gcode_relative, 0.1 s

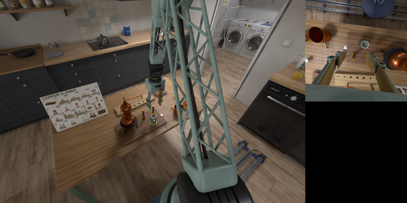R 660 -251 179, 0 1 -100, 3 100 1, 84. Base. Camera 49 165 898, 61 -40 -68, -54 -84 0

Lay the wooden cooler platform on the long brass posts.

G91 G1 X16.8 Y-15.9 Z-2.4 A0.0 B0.0 C-0.5 S116.9
